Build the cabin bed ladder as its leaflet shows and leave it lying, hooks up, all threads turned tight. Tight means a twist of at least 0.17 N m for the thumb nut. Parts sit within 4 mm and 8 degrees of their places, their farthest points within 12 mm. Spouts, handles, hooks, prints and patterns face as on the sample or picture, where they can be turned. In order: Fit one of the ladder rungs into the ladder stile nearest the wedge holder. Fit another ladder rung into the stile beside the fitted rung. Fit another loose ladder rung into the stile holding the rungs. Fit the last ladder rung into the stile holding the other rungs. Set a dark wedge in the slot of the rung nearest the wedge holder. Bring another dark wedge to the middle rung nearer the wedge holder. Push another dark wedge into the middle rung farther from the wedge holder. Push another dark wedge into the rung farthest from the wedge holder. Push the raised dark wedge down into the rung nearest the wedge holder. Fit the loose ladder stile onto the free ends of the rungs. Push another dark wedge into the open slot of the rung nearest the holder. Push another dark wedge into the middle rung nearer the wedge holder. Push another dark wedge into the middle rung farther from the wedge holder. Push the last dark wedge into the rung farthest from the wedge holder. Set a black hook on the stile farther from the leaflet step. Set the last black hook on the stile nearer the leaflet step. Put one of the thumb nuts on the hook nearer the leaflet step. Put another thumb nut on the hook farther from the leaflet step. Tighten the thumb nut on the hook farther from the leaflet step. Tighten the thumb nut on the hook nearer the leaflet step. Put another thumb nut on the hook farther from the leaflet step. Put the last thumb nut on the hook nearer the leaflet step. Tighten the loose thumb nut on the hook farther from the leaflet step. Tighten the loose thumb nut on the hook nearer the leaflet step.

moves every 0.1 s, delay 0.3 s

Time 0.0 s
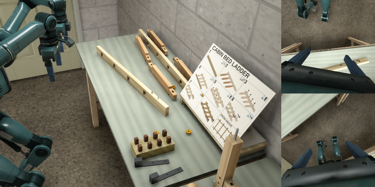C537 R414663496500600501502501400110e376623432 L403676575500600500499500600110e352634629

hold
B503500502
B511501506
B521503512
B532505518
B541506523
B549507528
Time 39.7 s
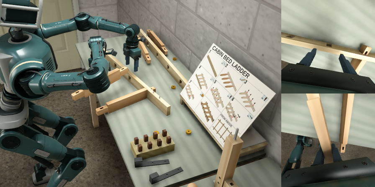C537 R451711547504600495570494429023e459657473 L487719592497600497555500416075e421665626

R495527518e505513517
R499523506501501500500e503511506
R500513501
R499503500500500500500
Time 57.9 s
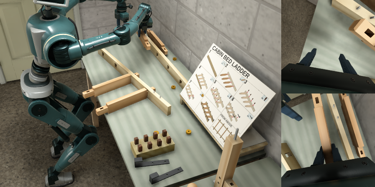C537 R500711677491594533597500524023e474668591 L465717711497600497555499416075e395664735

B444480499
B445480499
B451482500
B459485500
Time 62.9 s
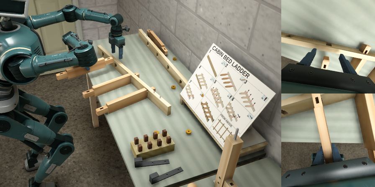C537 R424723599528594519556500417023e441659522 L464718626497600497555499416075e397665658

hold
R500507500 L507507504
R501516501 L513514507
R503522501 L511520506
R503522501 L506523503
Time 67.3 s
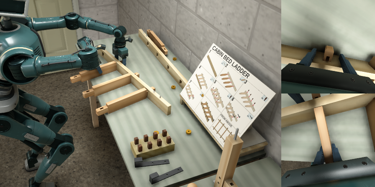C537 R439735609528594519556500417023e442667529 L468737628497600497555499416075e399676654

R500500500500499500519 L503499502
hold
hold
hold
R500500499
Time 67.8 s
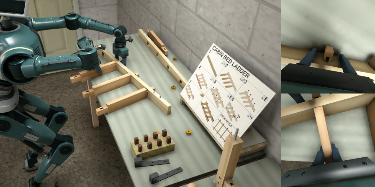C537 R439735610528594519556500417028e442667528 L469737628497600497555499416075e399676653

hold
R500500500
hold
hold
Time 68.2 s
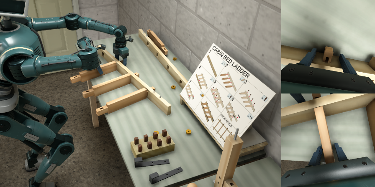C537 R439735609528594519556500417042e442667528 L469737628497600497555499416075e399676653

R500490500 L500490500
R500478500 L500477500
R500466500 L500464501
R500461500 L500459501
R500466500 L499465500
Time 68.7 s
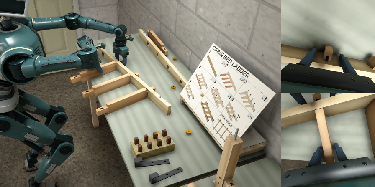C537 R439732609528594519556500417042e442666528 L469734628497600497555499416075e399675653

R500477500 L499477499
R500489500 L500488500
R500497500
hold
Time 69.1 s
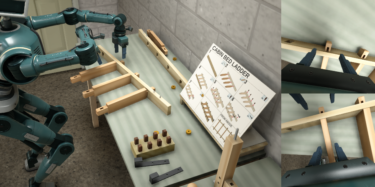C537 R439717609528594519556500417042e441659526 L469719629497600497555499416075e399668653

hold
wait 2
B501501502
B502502510
B502505521
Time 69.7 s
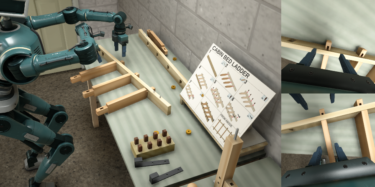C537 R439715609528594519556500417042e440658526 L469717629497600497555499416075e399666652

B503507531
B504510541
B505512550
B505514558
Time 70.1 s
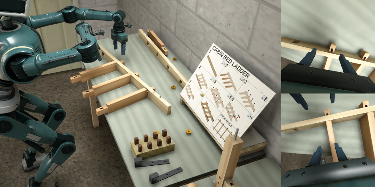C537 R438716616527594520560500420042e442658531 L466717636497600497558499419075e396666655

B506515564
B507516570
B507517573
B507518576
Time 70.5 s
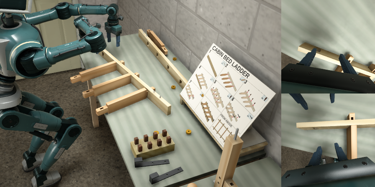C537 R429716638523594524572500431042e447658553 L455717663498600497571499429075e383666670

B507518578
B507518577
B506517574
B506517571
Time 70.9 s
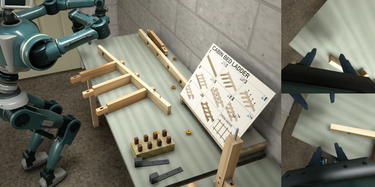C537 R412715667517594529586500449042e449658588 L431717697499600496585499447075e361666687

B506516567
B506514560
B505512552
B504510544
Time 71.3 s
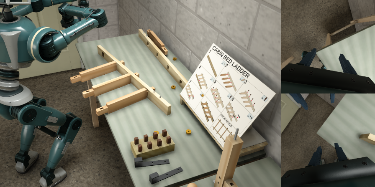C537 R389715691510594532595500470042e442658622 L400717724500600496595499468075e333666698

B503508535
B502505524
B502503513
B502500504
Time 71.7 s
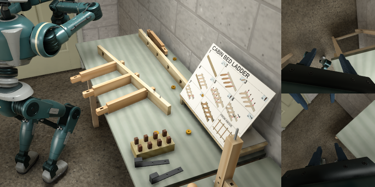C537 R369716704505594533599500486042e431658649 L374717739500600496599499484075e310666703

B505494500
B511486500
B518478500
B523473500
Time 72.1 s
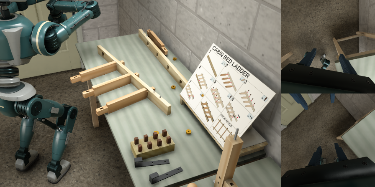C537 R366715706504594533599500489042e430658653 L371717741500600496599499486075e307666704

B526470500
B526470501
B524472501
B520477500
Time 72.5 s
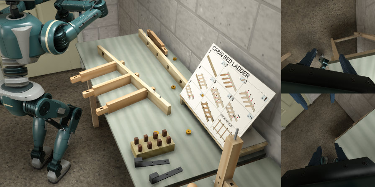C537 R379715710504594533599500489042e440658656 L383717746500600496599499486075e317666707

B514483500
B507491500
hold
hold
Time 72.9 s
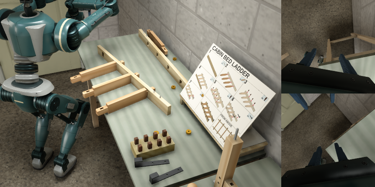C537 R393716716504594533599500489042e456658662 L398717751500600496599499486075e333666713

hold
hold
hold
hold
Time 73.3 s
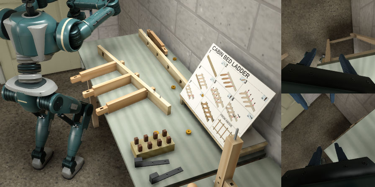C537 R394715716504594533599500489042e458658663 L399717752500600496599499487075e336666714

R512500498500499500506
R526500496500498499500
R539500494500496499500
R548500492500495499500
R552499492500495499500e529503462
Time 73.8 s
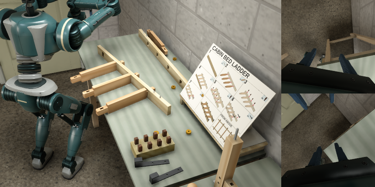C537 R396715716504594533599500489045e460658662 L399717752500600496599499487075e335666714

R553499492500495498500
R553499492500495498500
R552500492500496499500
R552500492500496498500
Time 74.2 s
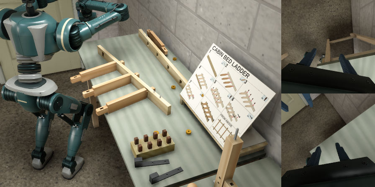C537 R416715713503594534600498496048e473660647 L399717752500600496599499487075e335666714

R552500492500495498500
R553499492500495498500
R553499492500495498500e507504470
R552500492500495498500e505503473
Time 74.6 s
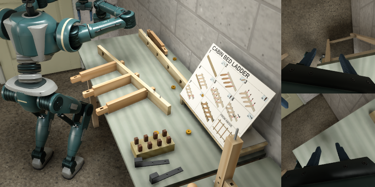C537 R440715709503594534600496503048e482665630 L399717752500600496599499487075e335666714

R552500492500495498500e504505475
R552500492500495499500e503506479
R553499492500495499500e502506482
R553499492500495498500e501504487
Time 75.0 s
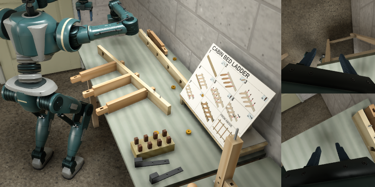C537 R463715706502594535599494511048e486667616 L399717752500600496599499487075e335666714

R552500492500495498500e500502491
R552499492501495498500
R552499492501495498500
R552499492500495498500
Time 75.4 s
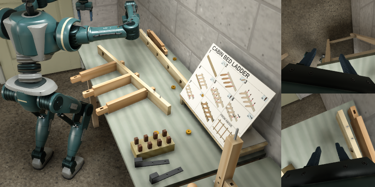C537 R487715702501594535598492519048e487670608 L399717752500600496599499487075e335666714

R551501493500495498500
R549506493501496498500
R544513493501496498500
R528518496
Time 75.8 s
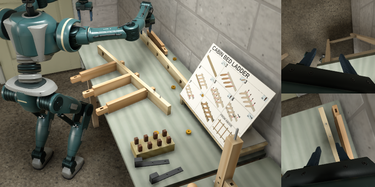C537 R510714698500593536596490526048e487671608 L399717752500600496599499487075e335666714

R513519498500499499500e499502504
R504512499
R501504500
hold
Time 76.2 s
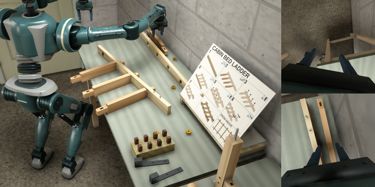C537 R528719696499593537594488532048e487672613 L399717752500600496599499487075e335666714

hold
hold
hold
hold
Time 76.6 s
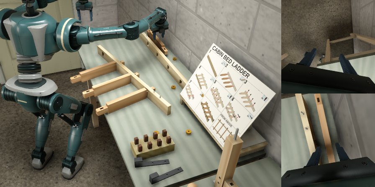C537 R529723695500593537594488532048e487672614 L399717752500600496599499487075e335666714

hold
R500499499
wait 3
R497503508
R494507516
R494512518
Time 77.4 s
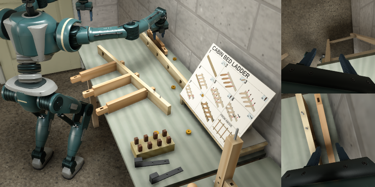C537 R529722695500593537594488532048e487672613 L399717752500600496599499487075e336666714

R495515517
R498518514
R499518510
R500517507
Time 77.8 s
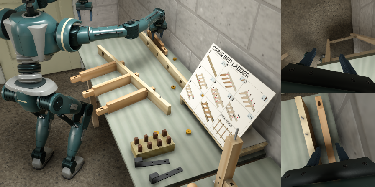C537 R527726701500593537594488532048e486673618 L399717752500600496599499487075e335666714

R500514505
R500508503
hold
hold
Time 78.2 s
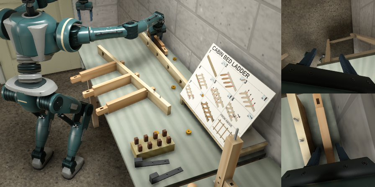C537 R527734706500593537594488532048e485676623 L399717752500600496599499487075e336666714

R500499500500500500460
R500500500500500500460
R500500500500500500460
R500500500500500500464
hold
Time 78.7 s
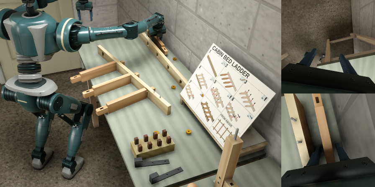C537 R527735706500593537594488532041e485677624 L399717752500600496599499487075e335666714

hold
hold
hold
R499492500
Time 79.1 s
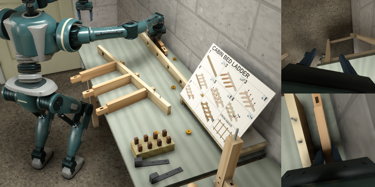C537 R527735706500593537594488532023e485677624 L399717752500600496599499487075e335666714

R498482499
R497470499
R496462498
R496460498e500482495
R496463498
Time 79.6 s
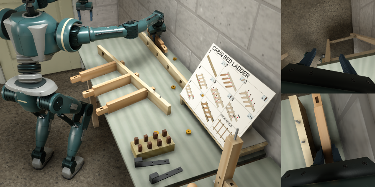C537 R526730706500593536594488532023e485676623 L399717752500600496599499487075e336666714

R497472498
R498482499
R499490500
hold
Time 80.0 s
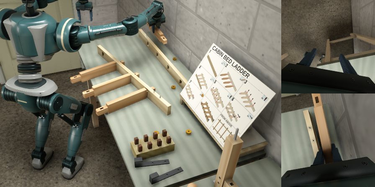C537 R524714705500593537594488532023e485669621 L399717752500600496599499487075e336667714

hold
hold
B499501498
B497502490
B494503479
